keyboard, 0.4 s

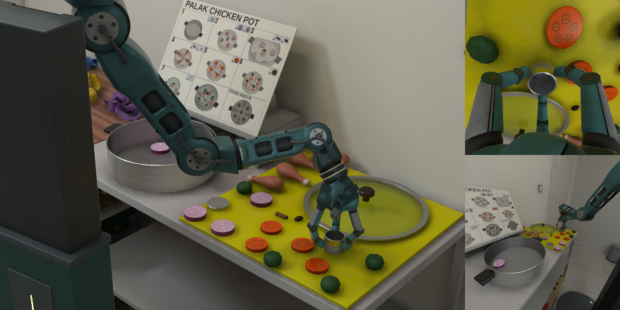R 239 935 1410, 0 100 0, -76 0 65, 46, tips 0 -32 152, 27 16 152, -27 15 153. Base. Camera 978, 0 46 89, 100 -1 0

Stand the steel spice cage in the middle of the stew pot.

> x19 thumb 0 15 -5 index -17 -10 -7 middle 18 -10 -8
